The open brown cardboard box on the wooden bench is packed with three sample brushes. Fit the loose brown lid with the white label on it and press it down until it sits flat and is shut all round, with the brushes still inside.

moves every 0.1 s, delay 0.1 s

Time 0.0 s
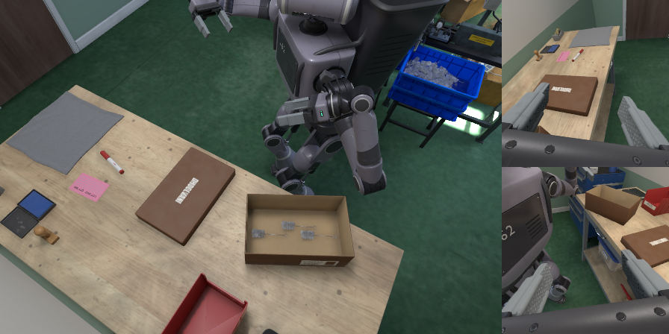C558 R472671496553544427427479434094e471694581 L523669399408538511527539588094e595713369

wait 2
L499499502501501500500
L497498505502503501500
L495496509504505502500
L493494512506506503500
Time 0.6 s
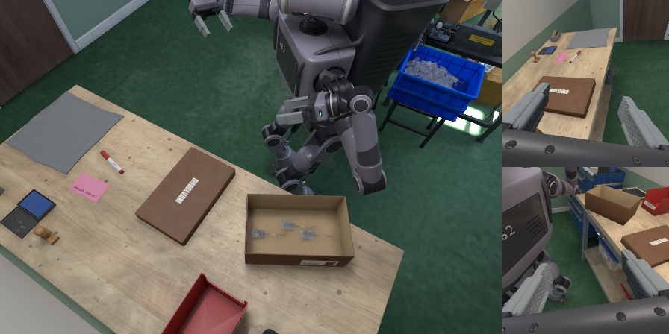C558 R472671496553544428427479434094e471694581 L522668401408537515529537588094e595713369

L492492515507508504500
L491490518509510505500e493503499
L491488521511511505500e491503498
L491485523513512505500e491502498
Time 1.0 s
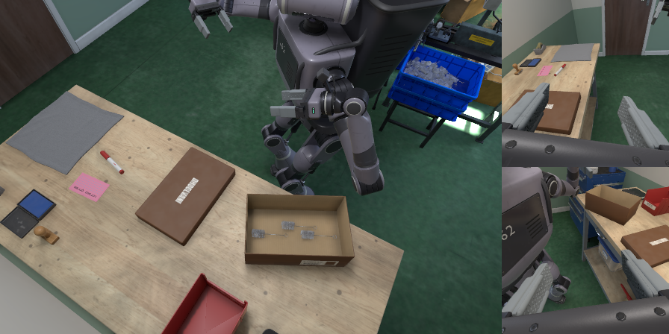C558 R472671496553544428427479434094e471694581 L519665407409529530538529588094e593713368

L491482524516514506500e492502499
L492480524518514506500e491503499
L492477524520515506500e490503498
L493473522522515505500e489503497
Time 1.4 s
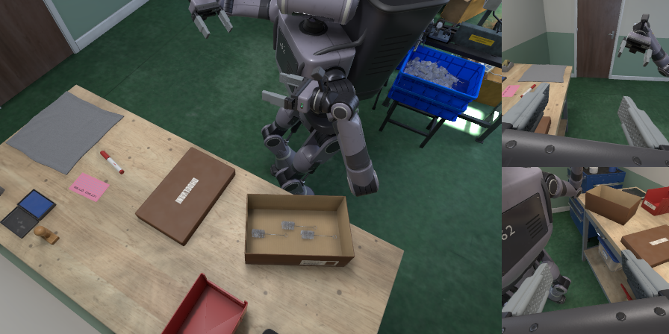C558 R472671496553544428427479434094e471695581 L515657418416512553554512583094e590714367

L494471519525515505500e489502499
L494469515527515504500e489503499
L492468510530515503500e488502499
L490468504531513502500e487502499
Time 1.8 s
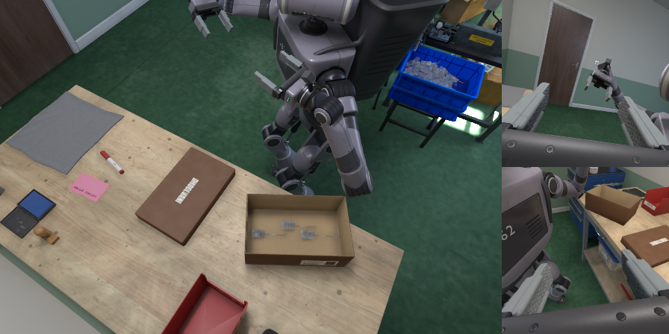C558 R472671496553544428428479434094e471694581 L512644425430484570571487569094e585714366

L487469498532512500500e486501499
L483471491533511498500
L478475484535509496500
L473481478536506495500
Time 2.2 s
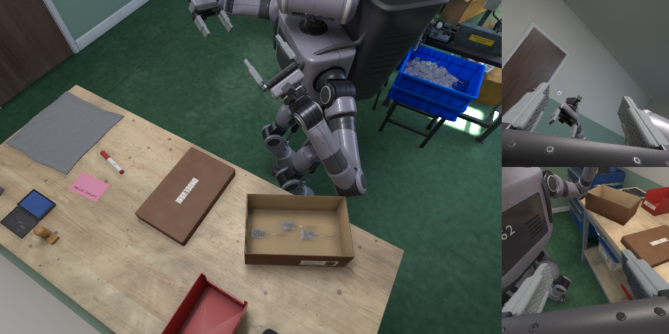C558 R472671496553544428427479434094e471694581 L506631424442451565581458541094e579714366

L468487473535504494500
L463494469535502492500
L460503466534499490500e486498499
L457513465533496489500e486499499
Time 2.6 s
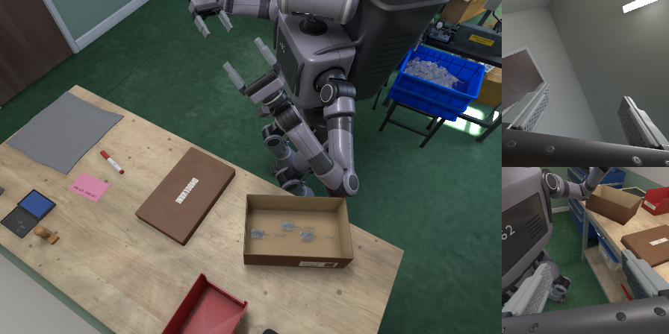C558 R472671496553544428427479434094e471694581 L492626412439430537577437509094e573714365

L455523466530493487500e484498500
L455532469527490484500e483497500
L457540473524489482500e483497501
L459548477521488480500e483496501
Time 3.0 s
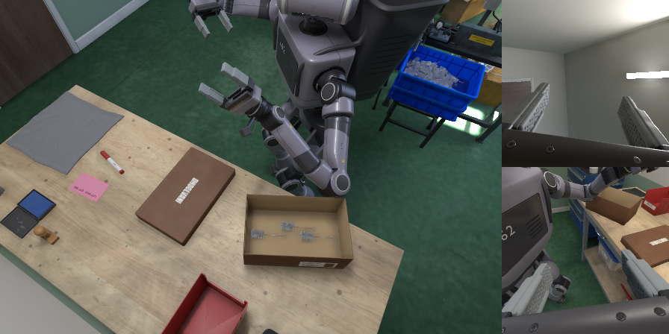C558 R472671496553544428427479434094e471695581 L473637398423436500563424486094e566713365

L464555481518487478500e483495501
L470559486515487477500e483495501
L476561489512487476500e484495501
L483560491509487476500e485494501
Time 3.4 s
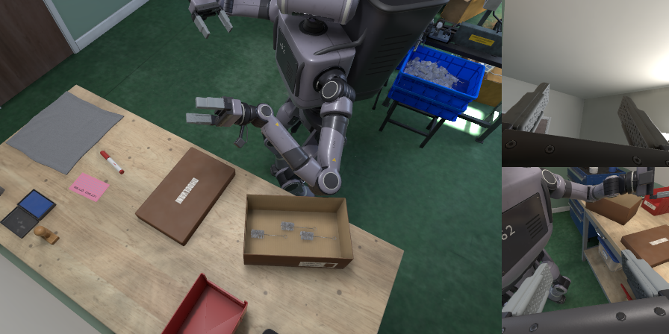C558 R472671496553544428427479434094e471694581 L458661391410467472541412474094e558712366

L490559493506487476500e486493501
L496557495504488476500e487493501
L501552496502489477500e487494502
L505546496501489479500e487494502
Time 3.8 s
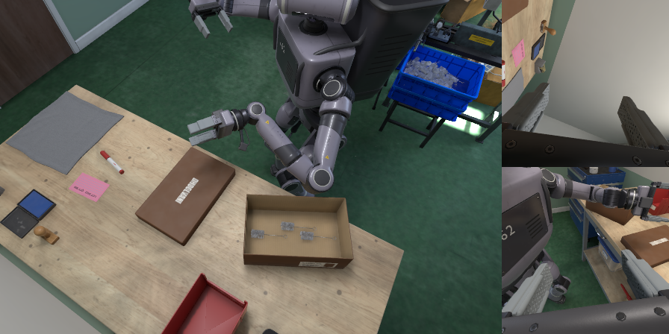C558 R472671496553544428427479434094e471694581 L454685388411501454513405472094e553709366

L508542496500490480500e490495501
L510535496499491482500e491494501
L512530496498492484500e492494501
L512524496497493487500e494495501
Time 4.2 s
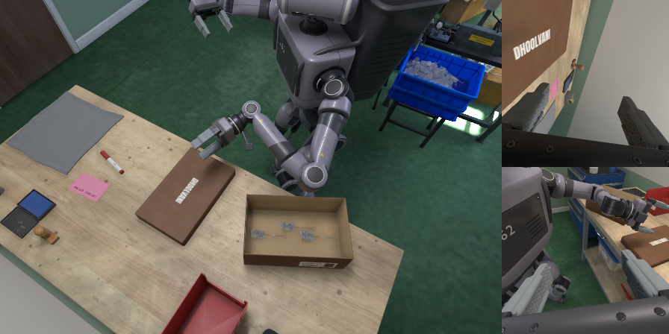C558 R472671496553544428427479434094e471694581 L458702386423524441490404473094e548707367

L511519496498494489500e495497501
L509514497498495491500e495497501
L507511498498496493500e495497501
L504507499499498496500
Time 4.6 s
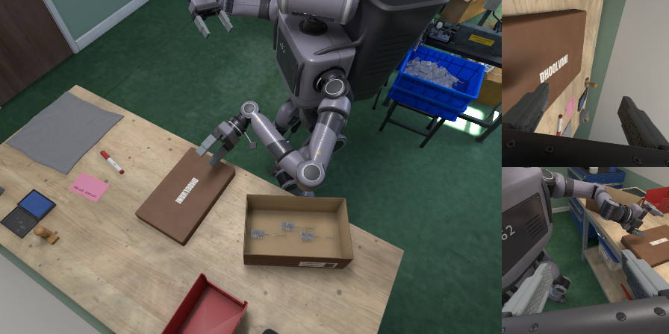C558 R472671496553544428427479434094e471694581 L462710385432533434478406475094e546705367

L502503500500499498500
hold
hold
hold
L493503501502500498500
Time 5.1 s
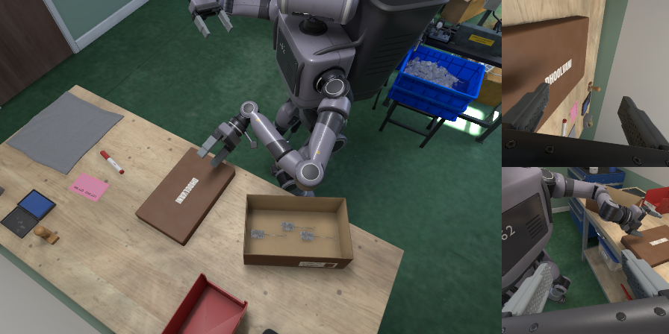C558 R472671496553544428427479434094e471694581 L463711385434535433476406475094e545705367

L486507503503499497500
L483510503505499495500
L484513503507498493500
L486512501507498493500
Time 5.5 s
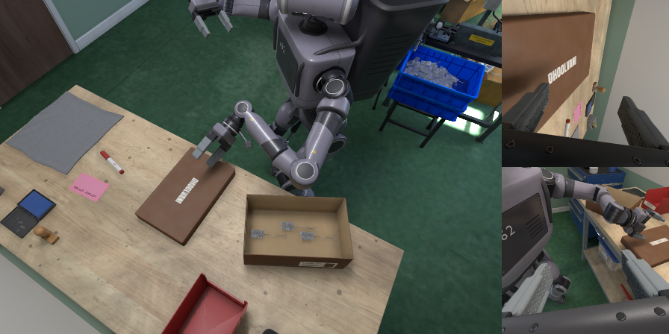C558 R471671496553544428427479434094e471694581 L458714385437541434472409471094e541706370

L489510500507498494500
L493509499506499495500
L495508500505499496500
L496509499504499496500
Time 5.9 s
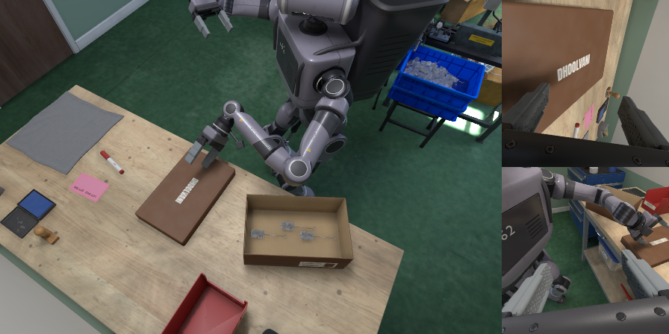C558 R472671496553544428427479434094e471694581 L454719386443553437464415461094e536707372

L496510499504499496500
L497511500
L499510501
L503506506
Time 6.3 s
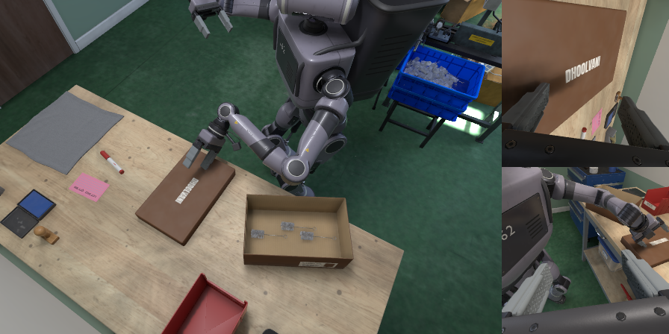C558 R472671496553544428427479434094e471694581 L452723385447559440461419456094e535708374

L507503512
L512502520
L515502525
L513502523
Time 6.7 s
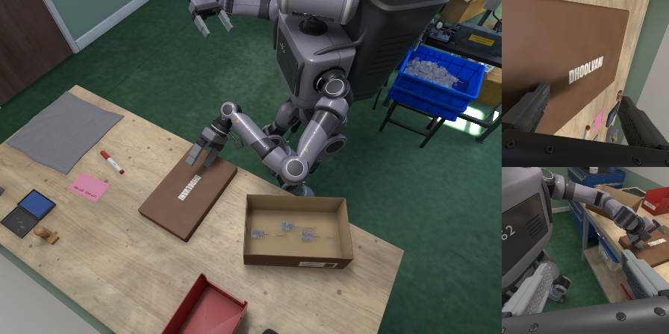C558 R472671496553544428427479434094e471694581 L455724390446559439461419456093e534709375

L510501517
L507496512499500500500
L506490510498499501495
L507488510497499503500
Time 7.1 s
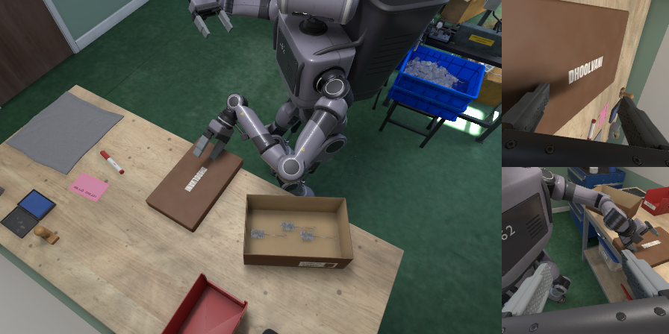C558 R472671496553544428427479434094e471694581 L459724398446558439461419456094e532711377

L507490514496499504500e489478500
L508492515495499504500e485450496
L509492513494498504493e483435498
Re500500500 L511495514494497504500e480433509
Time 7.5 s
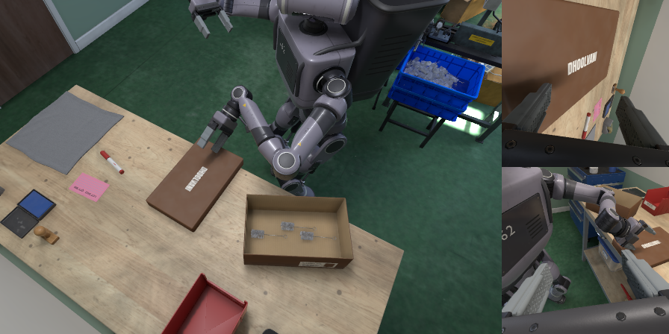C558 R472671496553544428428479434094e471694581 L462719403444552435466414461089e527701377

L513498517493496505500e475433523
L514499518491496506494e473435536
L514502519490495507500e470441553
L515506520488494508494e468451570
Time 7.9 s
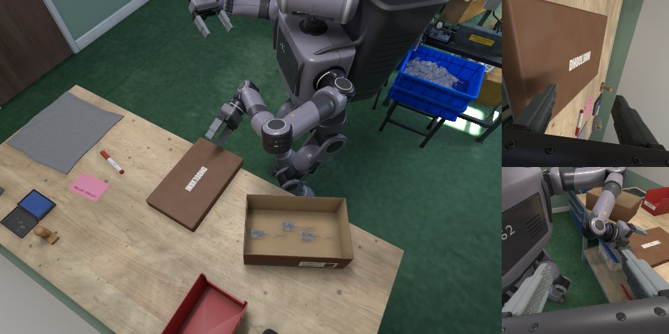C558 R472671496553544428428479434094e471694581 L467718411443539427475408470076e517673385

L514510519487494509500e470468578
L512514516487495509493e476486578
L508519511488495509500e481504568
L504523507489495509494e484519558
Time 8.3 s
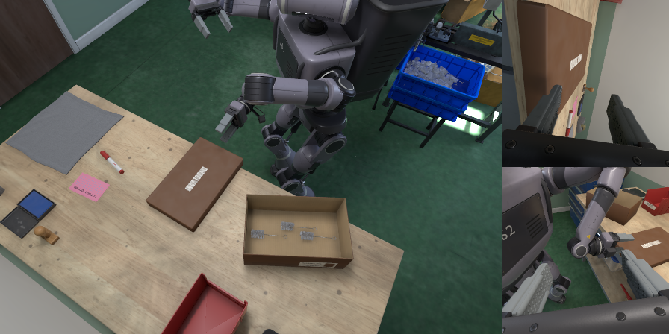C558 R472671496553544428428479434094e471694581 L473722418446517418489402486063e505658416

L502522503492497507500e489523540
L500515501496498503500e495516521
L500508500e498508506
L499502501500500500500
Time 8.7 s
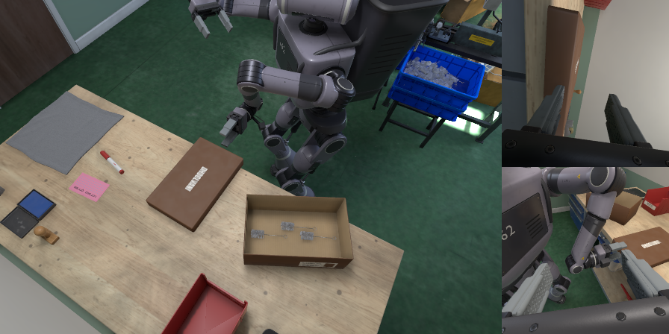C558 R472671496553544428427479434094e471695581 L474730420449501414499400499057e500666434

hold
hold
L492501509
L483501518
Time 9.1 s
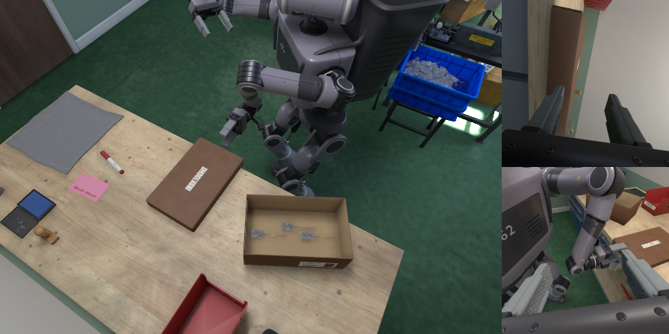C558 R472671496553544428427479434094e471694581 L474731420449501414500400499057e500666435

L475501521500501500500
L471500516
L474500509e499505502
L481500504e498508494
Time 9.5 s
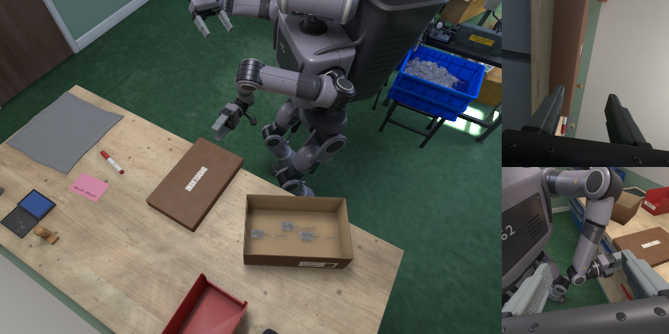C558 R472671496553544428427479434094e471694581 L464731428449501414500400499057e500668439

L488500499e498507492
L493500495
L496500494
L497501494
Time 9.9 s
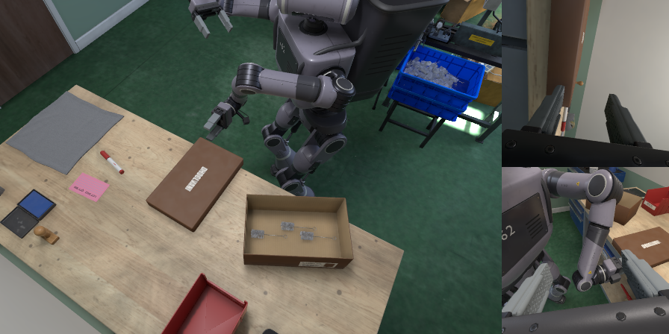C558 R472671496553544428427479434094e471694581 L458731428449501414499400499057e499671437

L498505496
L499510499
L500515501e497517498
L500517500e497520494
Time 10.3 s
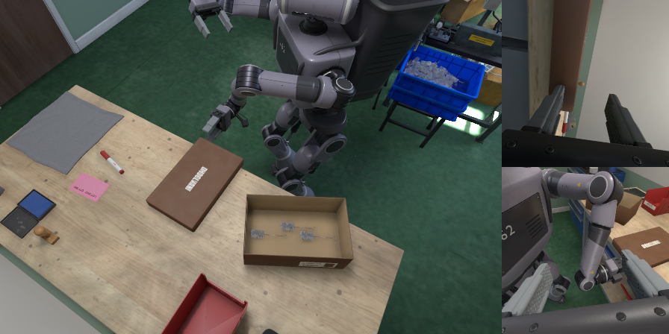C558 R472671496553544428427479434094e471694581 L457733426449501414499400499057e499672436

L500515499e498517495
L499508499
L499503499
L499501498
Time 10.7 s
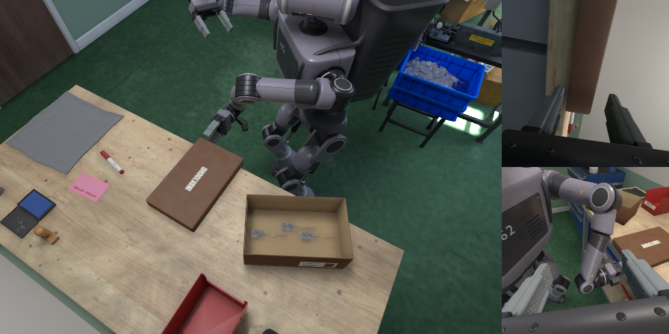C558 R472671496553544428427479434094e471695581 L457739426449501414499400499057e498679434

L499501498
hold
hold
L500499500500500500460
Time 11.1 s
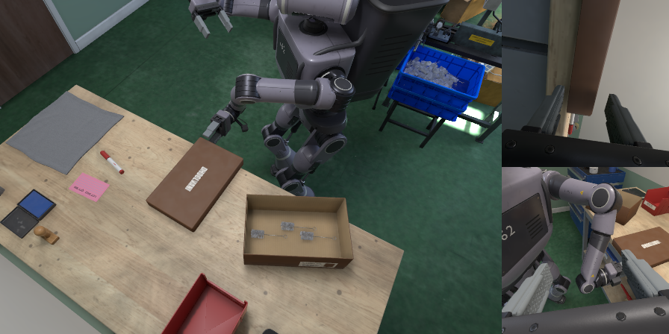C558 R472671496553544428427479434094e471694581 L457739425449501414499400499057e498679434

L500500500500500500460
L500500500500500500460
hold
L500500500500500500465
hold
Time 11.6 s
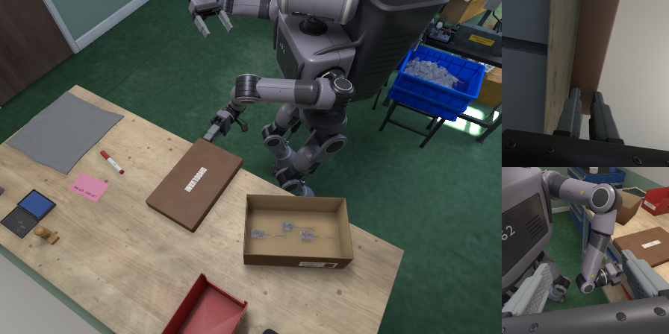C558 R472671496553544428427479434094e471694581 L457739425449501414499400499017e498679434

hold
hold
hold
hold
L499501498
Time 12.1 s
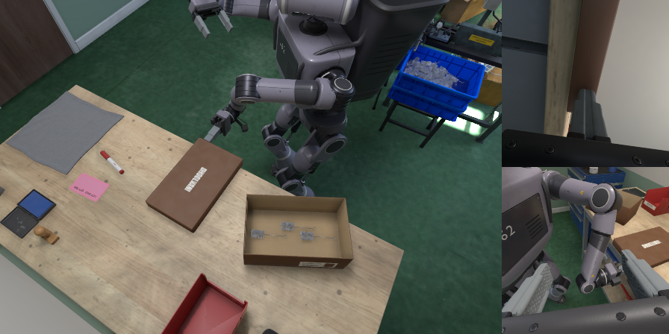C558 R472671496553544428427479434094e471694581 L457739425449501414499400499000e498679434

L498502496500500500540
L498502497500500500540
L499501499500500500540
L500500500500500500540
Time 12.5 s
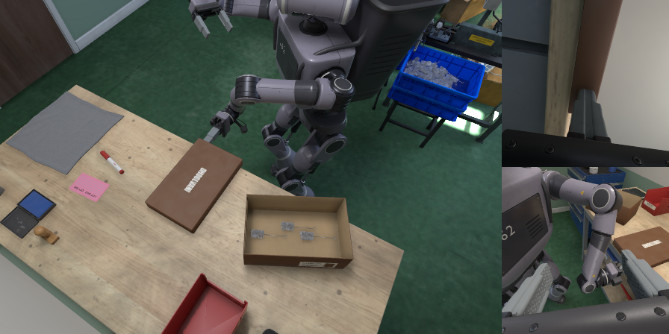C558 R472671496553544428427479434094e471694581 L456740424449501414499400499000e498679434

L500500500500500500540
L500500500500500500540
L500500500500500500540
L500500500500500500529
hold
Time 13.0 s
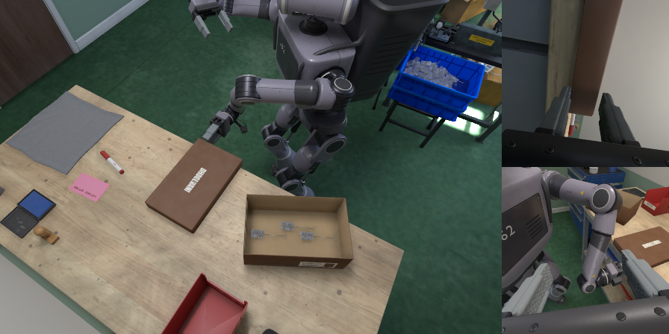C558 R472671496553544428427479434094e471694581 L456740424449501414499400499040e498679434

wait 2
L499500499
L499500498
L499500497
hold
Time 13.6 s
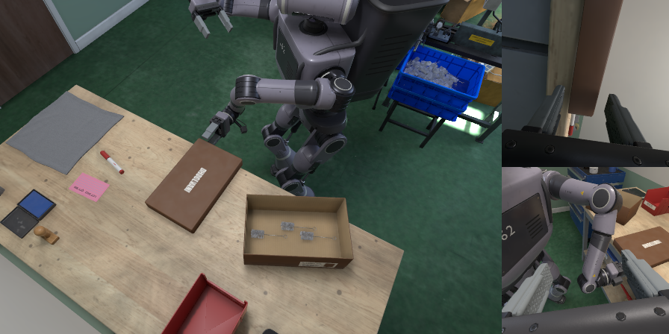C558 R472671496553544428427479434094e471694581 L456740424449501414499400499056e498679433

hold
L500500500500500500460
L500500500500500500460
L500500500500500500460
L500500500500500500460
